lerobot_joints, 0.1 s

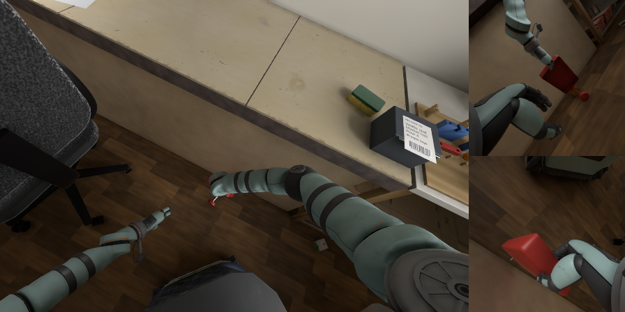R joints 67 30 -88 59 51 -49 -41, 534 -195 262, 53 -51 -68, -34 61 -72, 2, tips 11 28 103, 16 43 104, 5 43 102. L joints 47 32 -69 64 10 7 21, 461 68 269, 13 -23 -97, -49 83 -26, 35, tips 12 -15 104, 18 -63 105, 4 -63 105. Torso joints 23. Base. Head -22 36. Camera 317 -33 1057, 38 -30 -88, -33 -93 18
{"right_j1.pos": 66.6, "right_j2.pos": 30.3, "right_j3.pos": -88.3, "right_j4.pos": 59.1, "right_j5.pos": 51.0, "right_j6.pos": -48.5, "right_j7.pos": -40.9, "right_grip.pos": 3, "right_thumb_x.pos": 11.0, "right_thumb_y.pos": 28.3, "right_thumb_z.pos": 103.0, "right_index_x.pos": 16.4, "right_index_y.pos": 43.4, "right_index_z.pos": 103.5, "right_middle_x.pos": 4.7, "right_middle_y.pos": 42.7, "right_middle_z.pos": 102.4, "left_j1.pos": 46.5, "left_j2.pos": 32.2, "left_j3.pos": -69.4, "left_j4.pos": 64.2, "left_j5.pos": 9.5, "left_j6.pos": 6.8, "left_j7.pos": 21.2, "left_grip.pos": 44, "left_thumb_x.pos": 12.4, "left_thumb_y.pos": -15.5, "left_thumb_z.pos": 104.2, "left_index_x.pos": 17.9, "left_index_y.pos": -63.1, "left_index_z.pos": 105.4, "left_middle_x.pos": 3.7, "left_middle_y.pos": -63.3, "left_middle_z.pos": 105.1, "t1.pos": 23.1, "forward.pos": 0.0, "left.pos": 0.0, "turn_left.pos": 0.0, "pan.pos": -22.0, "tilt.pos": 35.9}

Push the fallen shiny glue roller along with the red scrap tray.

{"right_j1.pos": 66.3, "right_j2.pos": 29.9, "right_j3.pos": -88.2, "right_j4.pos": 59.9, "right_j5.pos": 50.5, "right_j6.pos": -49.4, "right_j7.pos": -39.7, "right_grip.pos": 0, "right_thumb_x.pos": 14.1, "right_thumb_y.pos": 55.7, "right_thumb_z.pos": 90.0, "right_index_x.pos": 16.4, "right_index_y.pos": 34.2, "right_index_z.pos": 100.1, "right_middle_x.pos": 4.1, "right_middle_y.pos": 32.2, "right_middle_z.pos": 96.2, "left_j1.pos": 46.5, "left_j2.pos": 32.2, "left_j3.pos": -69.4, "left_j4.pos": 64.2, "left_j5.pos": 9.5, "left_j6.pos": 6.8, "left_j7.pos": 21.2, "left_grip.pos": 44, "left_thumb_x.pos": 12.6, "left_thumb_y.pos": -15.9, "left_thumb_z.pos": 104.2, "left_index_x.pos": 17.9, "left_index_y.pos": -62.6, "left_index_z.pos": 105.1, "left_middle_x.pos": 3.7, "left_middle_y.pos": -63.4, "left_middle_z.pos": 105.2, "t1.pos": 23.1, "forward.pos": 0.0, "left.pos": 0.0, "turn_left.pos": 0.0, "pan.pos": -21.8, "tilt.pos": 36.0}
